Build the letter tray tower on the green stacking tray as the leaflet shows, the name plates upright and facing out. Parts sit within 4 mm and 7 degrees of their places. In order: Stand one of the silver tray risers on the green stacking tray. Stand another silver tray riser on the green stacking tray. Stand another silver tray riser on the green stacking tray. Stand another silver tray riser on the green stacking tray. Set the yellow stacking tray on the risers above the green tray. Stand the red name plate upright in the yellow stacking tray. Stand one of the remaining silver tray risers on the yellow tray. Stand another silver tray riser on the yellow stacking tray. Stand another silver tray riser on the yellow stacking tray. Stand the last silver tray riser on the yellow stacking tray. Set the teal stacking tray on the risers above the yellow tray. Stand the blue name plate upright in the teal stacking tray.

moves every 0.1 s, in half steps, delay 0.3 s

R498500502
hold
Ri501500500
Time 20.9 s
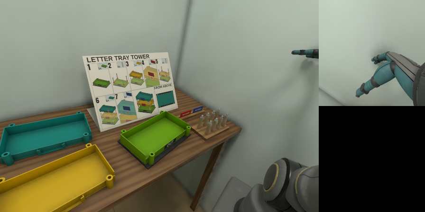C530 R616512381455519587589503545081t513490603i520589604m505590605e564512268

Rm501500500
Ri502500500m502500500
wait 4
R499502504498498498500i500499500
R487508510493488495500t500506501i500491501m500494500
R471516520484476490500t500511501i500486501m500488500
R450526531475458483500t500511501i500486501m500488500
R435534538468444474500t500512500i500488500m500488500
R426536537467436468500t500512500i500489500m500488500
R428536531467432464500t500512500i500489500m500488500
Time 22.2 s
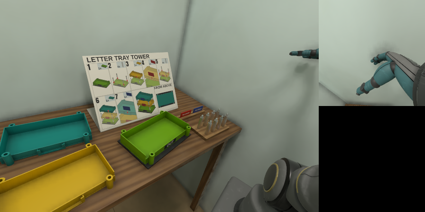C530 R615513382452522585587502549080t513493604i520583605m505587605e566511269

R430532522470432460500t500512500i500489500m500488500
R436530515474432457500t500511500i500495500m500489500
R441526511479432454500t500509500i500495500m500495500
R446526506483432454500t500503500m500495500
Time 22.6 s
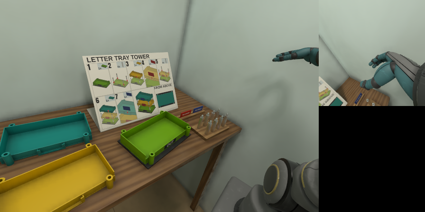C530 R601521387431548555563501577046t513509605i520566606m505569605e573506276

R452522503489432453500t500499500i500498500m500499500
R455520498495432452500t500506499i500495499m500495499
R459518498499430452500t500502500i500499500m500499500
R463518495505430451500t500506499i500497499m500497499
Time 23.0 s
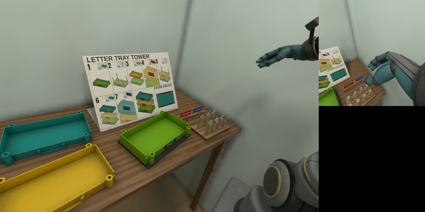C530 R591527388433572518527501596027t513519605i520559606m505560605e579503286

R467518497509432452500t500499500i500502500m500501500
R469518496516432453500
R469520496520432455500
R469520496524432458500
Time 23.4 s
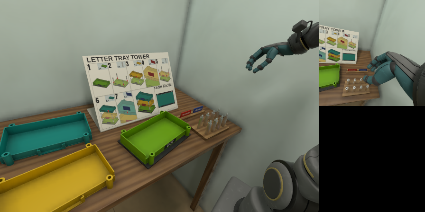C530 R584531386456589492485501599022t513522604i520556605m505557605e581502293

R469522496529432460500
R469524496531432463500e492502487
R465526497536432467500
R463530495538432470500
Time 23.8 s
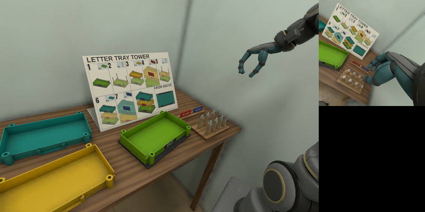C530 R580534385486599491446500584024t513521604i520558605m505557605e582502295

R459534494543432476500
R456538490546432479500
R454540488546434485500
R453542484543438490500
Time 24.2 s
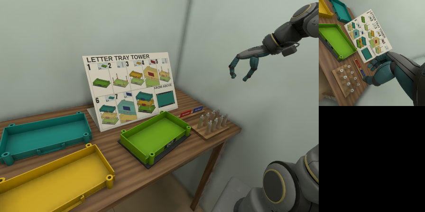C530 R575539385507599512416500554024t513521604i520558605m505557605e581502292

R460536488535448493500
R470528490526462496500
R483516496516478498500
hold
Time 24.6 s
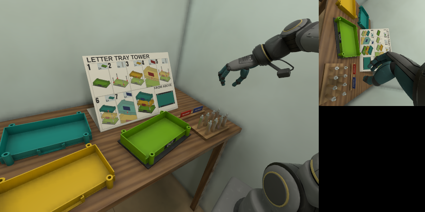C530 R567546384506591542401499517024t513521604i520558605m505557605e582503285

R498502500
hold
hold
hold
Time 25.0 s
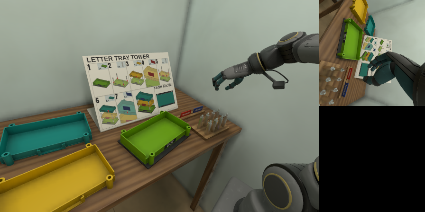C530 R563549383500585553400500499024t513521604i520558605m505557605e584504283

R498508502e496508501
R498522502e496522501
R498542502e498538500
R500556502e500548502
R500562502e500552502
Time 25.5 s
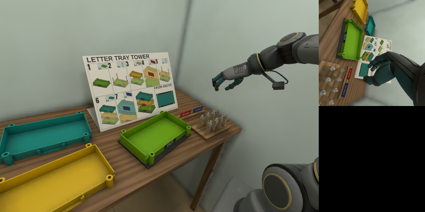C530 R563550383500585553400500499024t513521604i520558605m505557605e584504283

R500560502e500552500
R500552502e500552500
R498552500e500552500
R498550500e500552500
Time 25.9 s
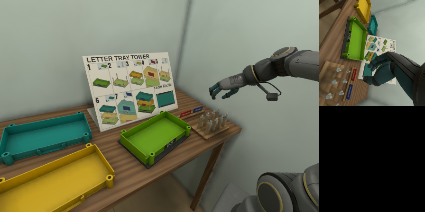C530 R563560383500585553400500499024t513521604i520558605m505557605e584512283

R498552500e500552500
R500544502e500552500
R500530502e500544500
R500512502
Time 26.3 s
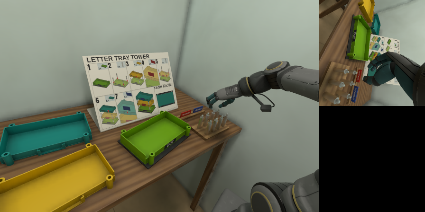C530 R562569383500585553400500499024t513521604i520558605m505557605e584521283

hold
hold
hold
hold
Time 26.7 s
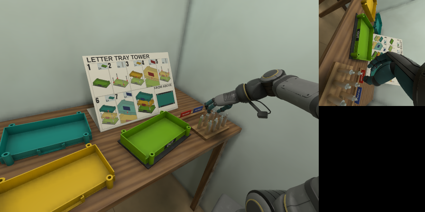C530 R563574383500585553400500499024t513521604i520558605m505557605e584529283

R503516504
R505532505
R507556507
R507570507
R505574505
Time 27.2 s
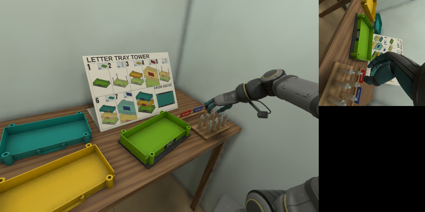C530 R563574383500585553400500499024t513521604i520558605m505557605e584529283

R502568502
R500554500
R500540500
R500524502
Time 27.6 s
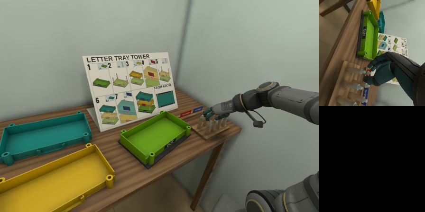C530 R564585384500585553400500499024t513521604i520558605m505557605e584528286

R498512502498500500500
hold
hold
hold
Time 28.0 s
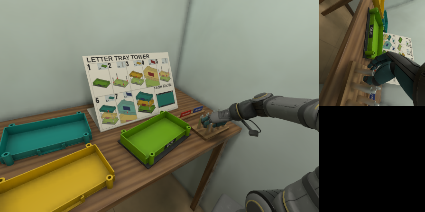C530 R564593384500585553400500499024t513521604i520558605m505557605e585528288

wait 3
R498500502
hold
hold
Rt499503501i499498501m499497501
Rt500504501i499496500m499495499
Rt500505500i499496499
Rt501507499i499495499m499495498
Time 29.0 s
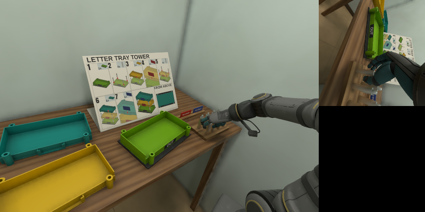C530 R564594384500585552400500499024t513521604i520558605m505557605e585527289

Rt501508499i499495499m499495498
hold
Rt501507499i500495499m500496499
Rt500508498i500495498m500496498
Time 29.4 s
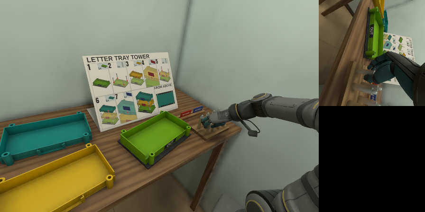C530 R564594384500585552400500499015t513526605i519553605m504552604e584527289

Rm500496498
Rt499509498m500496498
hold
hold
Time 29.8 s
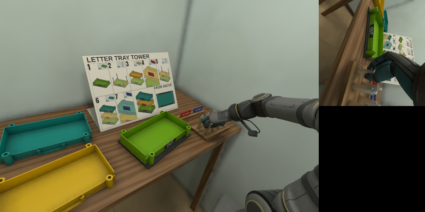C530 R564594384500585552400500499009t513529605i519551605m503550603e584527289

R500480502
R498460500
R494438499
R481428497500498500500
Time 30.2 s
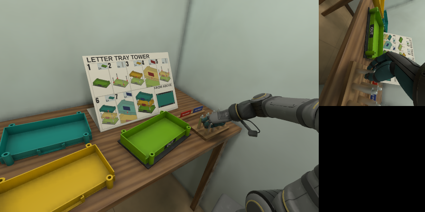C530 R564594384500585552400500499009t512529605i519550604m503550603e584527289

R450434491500494500500
R417450484498488500500
R388470478498486500500
R375484475498484500500e492498501
